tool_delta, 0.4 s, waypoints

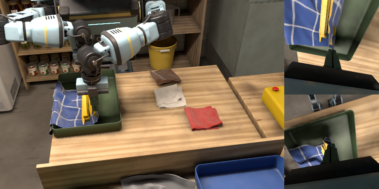R -228 738 1085, 9 100 2, 99 -9 10, 2. L -187 738 858, -1 100 -7, 99 2 13, 2. Base. Camera 832, -1 62 78, 100 1 0

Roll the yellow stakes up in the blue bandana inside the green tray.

R499475501492503500498 L500476504500497500499 B500500500
